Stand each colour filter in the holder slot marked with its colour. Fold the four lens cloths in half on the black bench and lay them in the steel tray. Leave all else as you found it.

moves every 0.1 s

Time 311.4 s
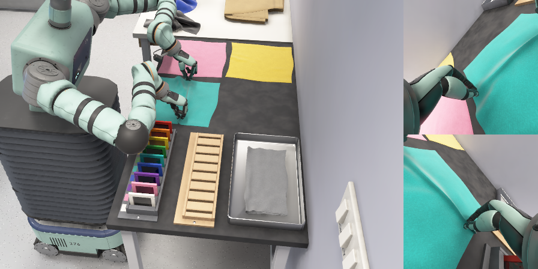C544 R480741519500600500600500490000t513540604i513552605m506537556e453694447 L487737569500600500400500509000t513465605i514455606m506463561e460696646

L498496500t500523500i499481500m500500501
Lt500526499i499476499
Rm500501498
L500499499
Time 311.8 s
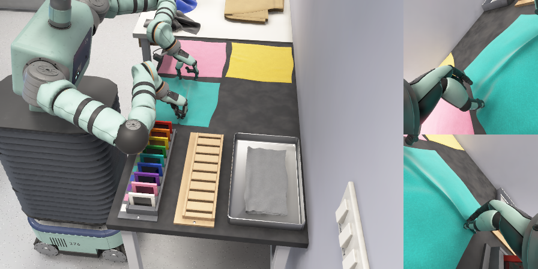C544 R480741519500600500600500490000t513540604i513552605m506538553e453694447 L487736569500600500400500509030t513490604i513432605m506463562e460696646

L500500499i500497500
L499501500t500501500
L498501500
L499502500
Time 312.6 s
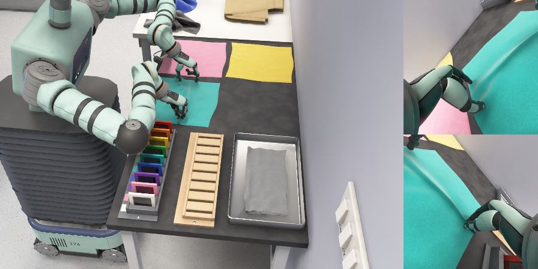C544 R480741519500600500600500490000t513540604i513552605m506538553e453694447 L487739569500600500400500509032t513492604i513430605m506463562e460697646

hold
hold
hold
L499500500
L499503500
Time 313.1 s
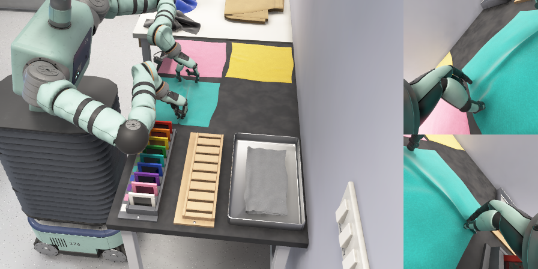C544 R480741519500600500600500490000t513540604i513552605m506538553e453694447 L487739569500600500400500509032t512492604i513430605m506463562e460698646

L498504500
L499504500
L499502500
L499501500
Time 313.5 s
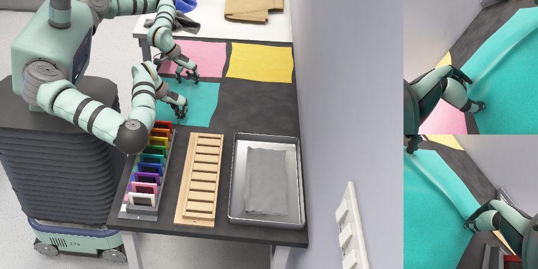C544 R480741519500600500600500490000t513540604i514552605m506538553e453694447 L487741569500600500400500509032t512492604i513430605m506463562e459699646

L499502500
Li500499500
L499501500
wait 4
Lt500496500i500503500
Lt500494500i500505500
hold
Li500505500
Li500505500
hold
Lt501497500i501503500
Lt501493500i501507500m500501499
Lt501489499i501511499m500500497
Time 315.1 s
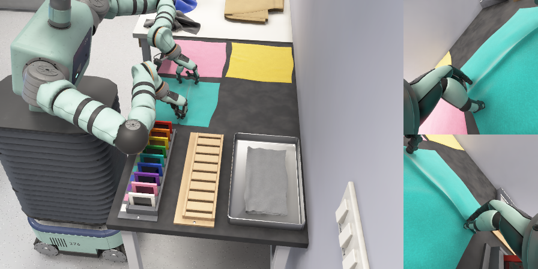C544 R480741519500600500600500490000t513540604i514552605m506538553e453694447 L487741569500600500400500509029t512490604i513432605m506463562e459699646

hold
Lt501489499i501511499m500500497
Lt501490499i501509499m500500497
Lt501490499i501508499
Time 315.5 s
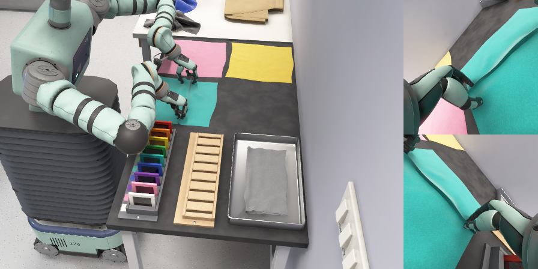C544 R480741519500600500600500490000t513540604i514552605m506538553e453694447 L487741569500600500400500509017t513482604i513442604m506463558e459699646

Lt501490499i501507499m500500497
Li500506499
L500502500t501490498i500504499m500500498
Lt501489498i500504499m500500498
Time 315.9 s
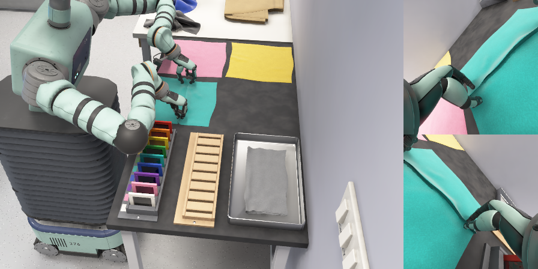C544 R480741519500600500600500490000t513540604i514552605m506538553e453694447 L486741569499600500400499509011t513480604i514449603m506463555e459699646

L500501500m500500498
Lm500499498
Lt501491498i500502500
Li500502500
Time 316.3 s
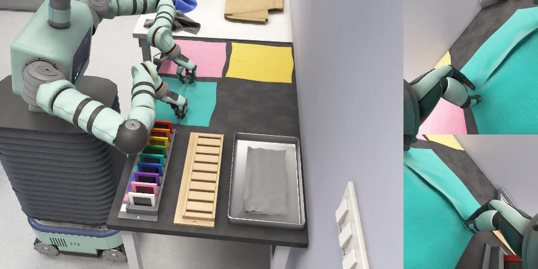C544 R480741519500600500600500490000t513540604i514552605m506538553e453694447 L486741569499600500400499509006t513476603i514451603m506462553e459699646

Lt501491498i500502500
L500501500i500503500
Lt500494499
hold
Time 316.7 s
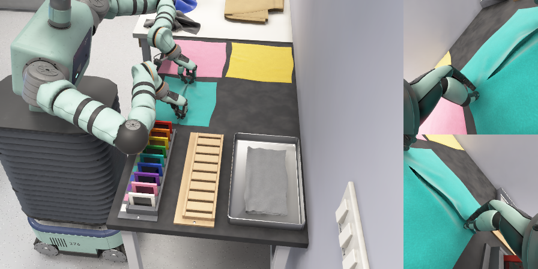C544 R480741519500600500600500490000t513540604i514552605m506538553e453694447 L487741569500600500400500509000t514468602i514453603m506462553e459699646

Lt500497500i500503499
Lt500497500
hold
Lt500497499i500504499
Lt500497499
Li501504499
R499497500 L499499500
R499495500 L499497500
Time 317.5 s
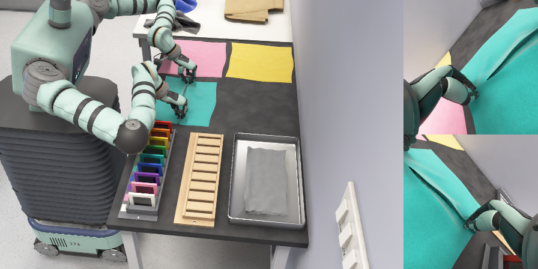C544 R480740519500600500600500490000t513540604i514552605m506538553e453694447 L487741569500600500400500509000t513467602i514454603m506462553e459699646

R499492500 L499494500i500504499
R499491500 L498491500t500496499i500504499
R499490500 L498489500
R499488499 L499489500
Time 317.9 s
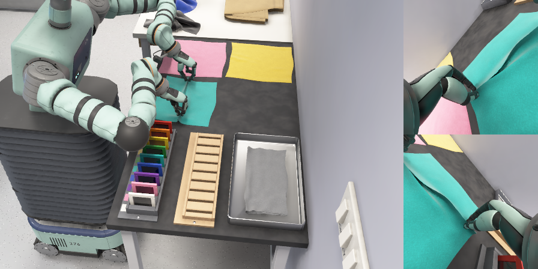C544 R480737520500600501600500490000t513540604i514552605m506538553e454691447 L487738569500600500400500509000t513467603i514454604m506462553e460697646

R499487499 L499488500
R499489500 L499488499t500495499i501505499
R499493500 L499492499
hold
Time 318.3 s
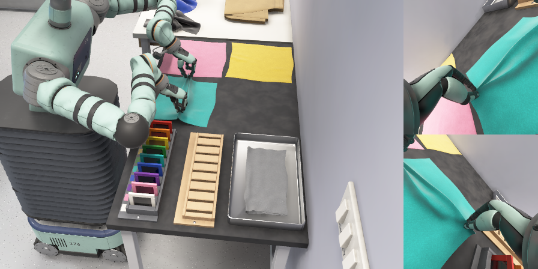C544 R480733519500600500600500490000t513541604i514552605m506538553e454688447 L486734569500600500400500509000t513468603i514454604m506462553e461694646

Lt501494498i501506498
hold
Lt500493498
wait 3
Li501507498
hold
hold
Lt500492497i501507497
hold
R499498500 L499498500
R499496500 L499496500
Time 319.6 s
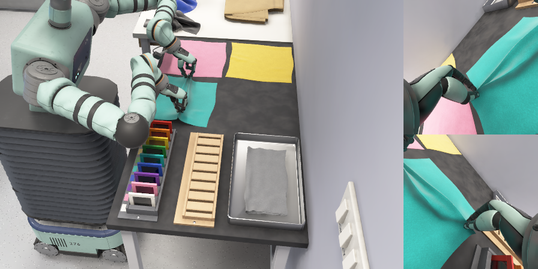C544 R480733519500600500600500490000t513541604i514552605m506538553e454688447 L487734569500600500400500509000t513468604i514455604m506462553e461694646

R499492500 L500492500
R499488500 L500488500
R500484500 L499484500
R500479500 L499479499
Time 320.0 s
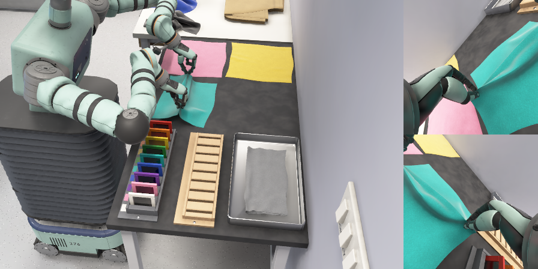C544 R480728519500600501600500490000t513541604i514552605m506538553e454684447 L487729569500600500400500509000t513468604i514455604m506462553e461691646

R501476500 L500475499
R502475499 L501474499
R504475499 L503475499
R506476499 L505476499
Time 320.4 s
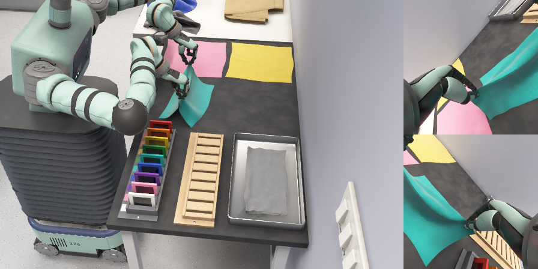C544 R482717519500600501600500490000t513541604i514552605m506538553e454676446 L488718569500600500400500509000t513468604i514455604m506462553e462683645

R509477499 L507476499
R511479499e500496501 L510477499
R513481499 L513480499
R516484498 L516483498
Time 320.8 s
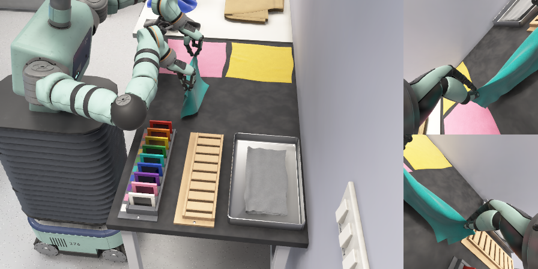C544 R488709519500600501600500490000t513541604i514552605m506538553e454672447 L494709568499600500400499509000t513468604i514455604m506462553e463678644

R518487497 L518485498
R520490497 L520488498
R521492498 L521492497e506509492
R522494498 L522494497
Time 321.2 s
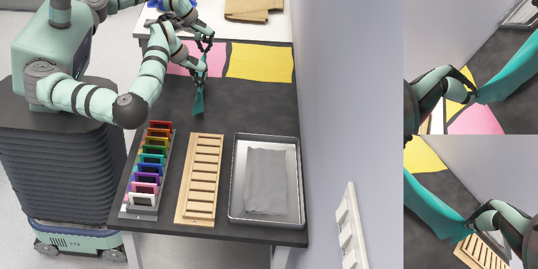C544 R498705518500600500600500490000t513541604i514552605m506538553e455673448 L503705567499600500400499509000t513468604i514455604m506462553e465678641

R522496498 L522496498
R522497497 L522496498
R522496497 L522496497
R522496498 L522496497
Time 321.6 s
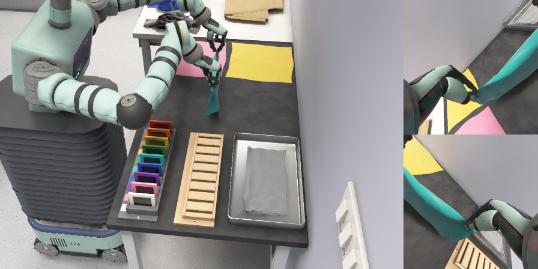C544 R508704517499600500600501490000t513541604i514552605m506538553e456675450 L514704566499600500400499509000t513467604i514455604m506462553e467680637

R522496498 L522496497
R522496497e505510509 L522496498
R520497497 L520496498
R516498498 L517497498
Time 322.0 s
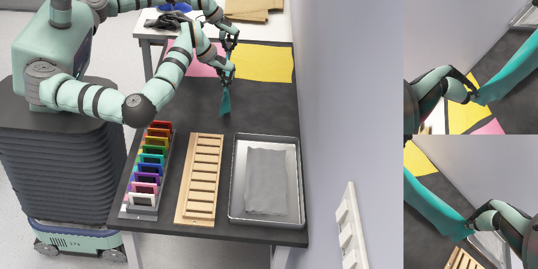C544 R518703516499600500600501490000t513541604i514552605m506538553e458677454 L524703565499600500400499509000t513467604i514455604m506462553e470681633

R512497499 L512497498
R507497500 L507497498
R503497499 L503497499
L500498500499500499500
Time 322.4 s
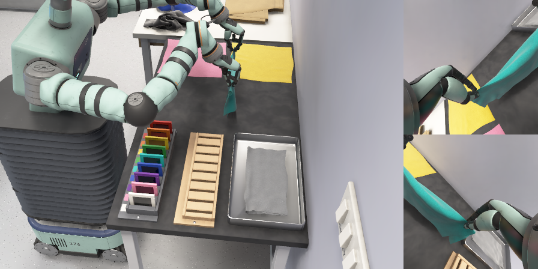C544 R522703515500600500600500490000t513541604i514552605m506538553e459678456 L527703565500600500400500509000t513467604i514455604m506462553e471682630

hold
hold
hold
hold
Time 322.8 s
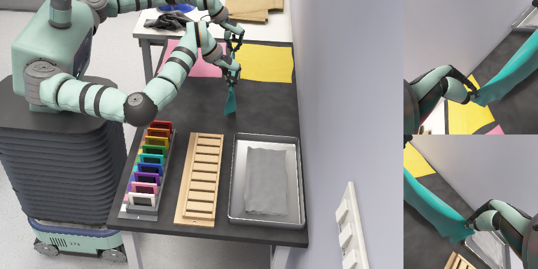C544 R522703515500600501600500490000t513541604i514552605m506538553e459678456 L527703565500600499400500509000t513467604i514455604m506462553e470682630

L499498500
hold
hold
hold
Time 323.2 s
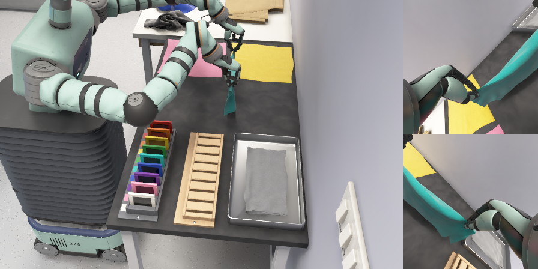C544 R522703515500600501600500490000t513541604i514552605m506538553e459678456 L527703565500600499400500509000t513467604i514455604m506462553e470682630

hold
hold
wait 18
R499500500 L498500500
R498502500499499500500 L497502500
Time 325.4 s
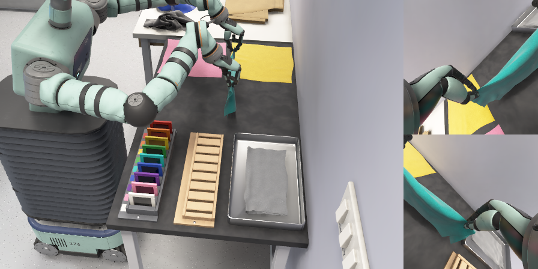C544 R522703515500600500600500490000t513541604i514552605m506538553e459678456 L527703565500600499400500509000t513467604i514455604m506462553e470682631

R497505501 L496504500
R496507501 L494507501501500500500
R493510501 L492510501
R491512501 L490511501
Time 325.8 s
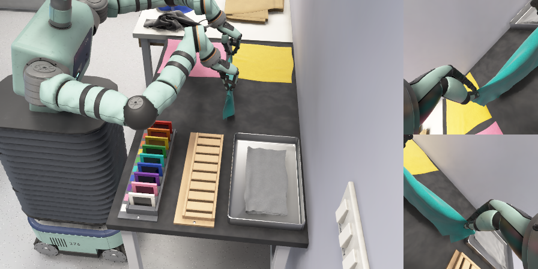C544 R520708516500600500600500491000t513541604i514552605m506538553e459680455 L525708565500600500400500509000t513467604i514455604m506462553e470684632

R489512501 L488512501
R488511501500500499500 L488511501500500499500
R487511501 L487511501
R487511501 L487511501
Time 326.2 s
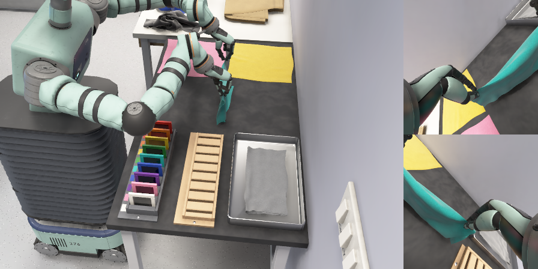C544 R515714516501600500600499491000t513541604i514552605m506538553e458683453 L520713566501600500400501509000t513467604i514455604m506462553e468687635

R487511501500500500500 L487511501500500500500
R487511501 L487511501
R486511501500500499500 L487510501500500499500
R486511501 L486511501
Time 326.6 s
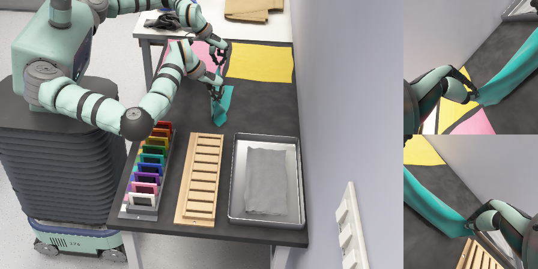C544 R509719517503600499600497491000t513541604i514552605m506538553e456686451 L514719566503600500400503509000t513467604i514455604m506462553e466689638

R487511501 L486511501
R487510500 L487511501500500500500
R487510500500500500500 L487510501
R487511501500500499500 L487511501500500499500
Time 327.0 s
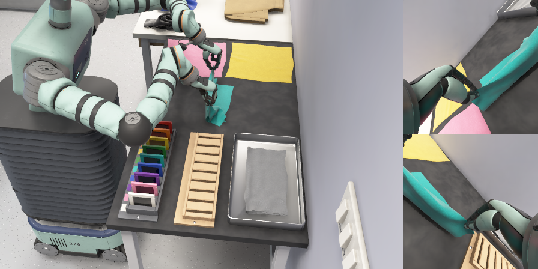C544 R504725517503600500600497491000t513541604i514552605m506538553e455689449 L509725567503600500400503509000t513467604i514455604m506462553e464692641

R487511501 L487511501
R487511501 L487511501e496512502
R487511501 L487511501
R487511501 L487511501
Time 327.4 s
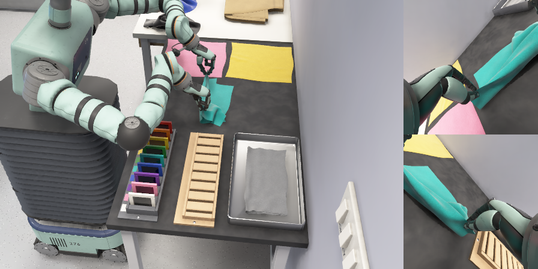C544 R499730518504600499600496491000t513541604i514552605m506538553e454692448 L504730567504600500401504509000t513467604i514455604m506462553e462696642

R487511501500500499500 L487511501500500499500
R486510501 L487511501
R486511501 L487510501
R488511501 L487510501
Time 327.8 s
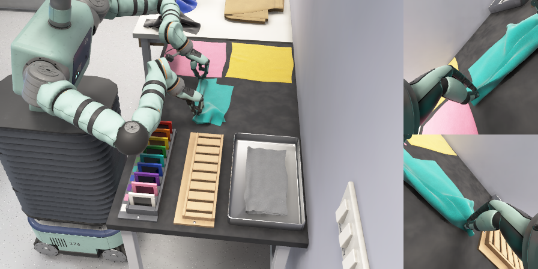C544 R493736518505600499599495491000t513541604i514552605m506538553e453695447 L498736568505600500401505509000t513467604i514455604m506462553e461699644

R490509501 L489509501
R492506501 L491507501
R494504501 L494504500
R496502500 L496502500
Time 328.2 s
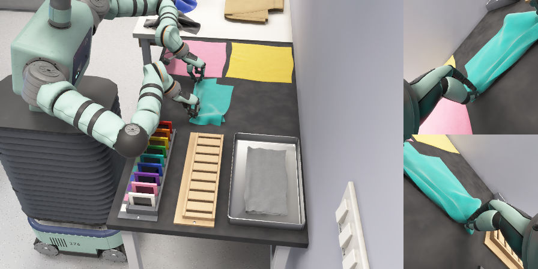C544 R491739518505600499599495491000t513541604i514552605m506538553e452697447 L495739568505600500401505509000t513467603i514455604m506462553e459702645

hold
R498499500
L499498500500500499500
hold
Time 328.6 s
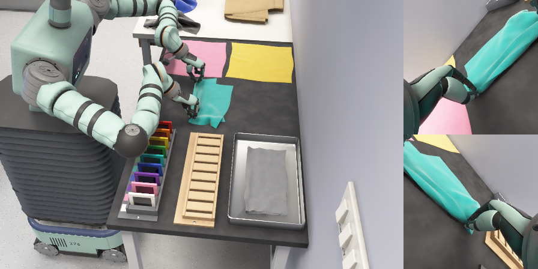C544 R490739518505600499599495491000t513541604i514552605m506538553e452697447 L495739568505600500401505509000t513467603i514455604m506462553e459702645

hold
R499498500500500499500
R499497500t500502499i500494498m500500502 L499497500t500497499i500502499m500500502
R499496499t500488501i500502500m500498504 L500496500t500507501i499492501m500501504
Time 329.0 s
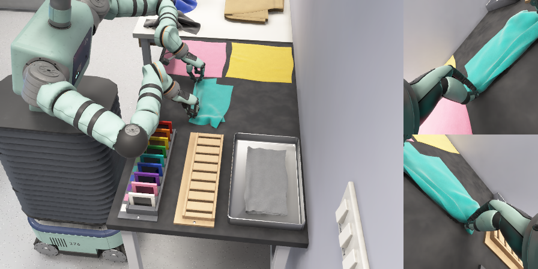C544 R490739518505600499599495491000t513540604i513552605m506538554e452697447 L495739568506600500401506509000t513467603i514454604m506462554e459702645

R500496500t500479500i500508500m500499506 L500495499t500514501i499486501m500502507
R500495500t500480499i499510500m500499507 L499495499t500514501i499486501m500501507
R500493500i499507500 L499494500
R500491500t500493500 L500491500
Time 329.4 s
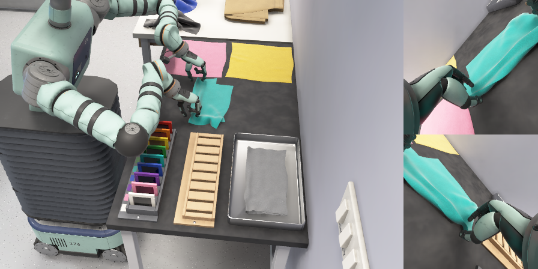C544 R491737518505600499599495491016t513520604i513560605m506536561e453696447 L495737568505600500401505509016t513481604i513440605m506464561e459701645

R500489500t500497500m500500502 L500488499m499500502
R500488500 L501487499
R500487500 L501488500
R500489500 L500489500
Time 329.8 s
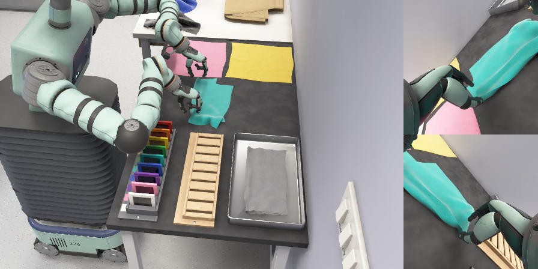C544 R491732518505600499599495491018t513518604i513561605m506536563e453693447 L496732568506600500401506509017t513482604i513439605m505464563e460698645

R500490500 L500490499
hold
L499497500
hold
hold
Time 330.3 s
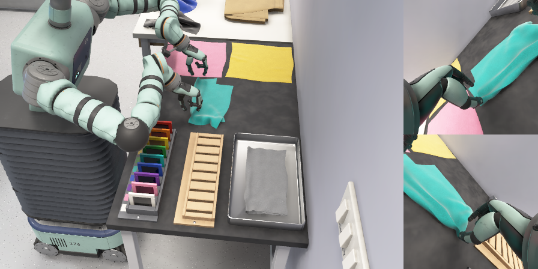C544 R491731518505600499599495491018t513518604i513561605m506536563e453692447 L496731568505600500401505509018t513482604i513439605m505464563e461696645

R501498499t500498500i500502500 L501498499t500502500i500498500
R502498498500501500500 L504498498
R505499497500502501500i500501500 L509499497500500501500
R508499496500503501500 L514499496
